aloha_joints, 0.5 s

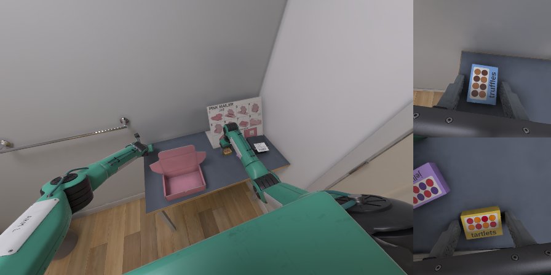R joints 30 15 -6 65 15 -94 -6, 657 -362 798, 0 -1 -100, -9 100 -1, 71. L joints 63 11 -99 36 51 -27 49, 853 159 797, 64 -6 -76, -9 -100 1, 57. Torso joints 764. Base. Camera 134 -27 1556, 66 -23 -72, -33 -94 0
[1.103, 0.195, -1.724, 0.630, 0.886, -0.465, 0.862, 0.52, 0.524, 0.258, -0.106, 1.142, 0.269, -1.644, -0.101, 0.65, 0.764, 0.000, 0.000, 0.000]

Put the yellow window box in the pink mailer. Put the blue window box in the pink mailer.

[1.103, 0.192, -1.723, 0.625, 0.895, -0.467, 0.852, 0.45, 0.527, 0.258, -0.106, 1.138, 0.270, -1.646, -0.103, 0.59, 0.764, 0.000, 0.000, 0.000]
